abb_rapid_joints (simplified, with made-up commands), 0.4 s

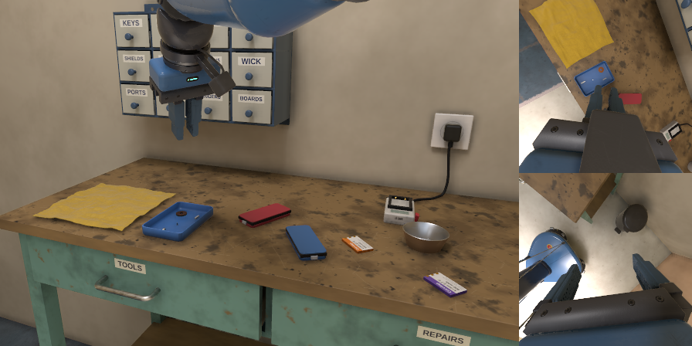R joints -24 24 89 1 -105 132, 555 -2 226, 12 7 -99, 95 -31 10, 94. L joints 69 35 61 6 -69 4, 334 822 188, 25 38 -89, 94 -30 14, 16. Torso joints 792. Camera -75 308 314, 72 62 -30, 65 -76 1
T_ROB_R: MoveAbsJ [-23.9,24.4,89.1,0.6,-105.4,132.0], v10, fine, tool0;
T_ROB_R: g_MoveTo 94.0;
T_ROB_L: MoveAbsJ [69.2,34.8,60.7,6.1,-68.9,3.9], v10, fine, tool0;
T_ROB_L: g_MoveTo 15.7;
Set_torso [792.2];

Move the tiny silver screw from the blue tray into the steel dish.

T_ROB_L: MoveAbsJ [70.5,39.1,51.5,7.0,-60.7,-12.9], v100, fine, tool0;
